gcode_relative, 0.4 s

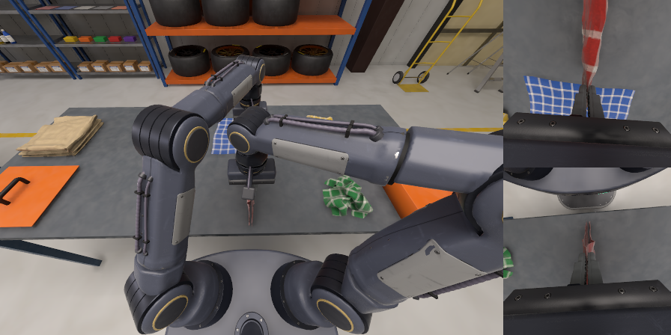R 291 -1 1035, 0 -1 -100, -3 100 -1, 2. L 543 7 1034, 0 1 -100, -2 100 1, 2. Base. Head 0 52. Camera 48 0 1459, 61 0 -79, 0 -100 0

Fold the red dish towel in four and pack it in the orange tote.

T1 G91 G1 X-0.2 Y-0.1 Z-1.2 A0.0 B0.0 C0.0 S1.3
T2 G91 G1 X0.0 Y0.0 Z0.0 A0.0 B0.0 C0.0 S0.0
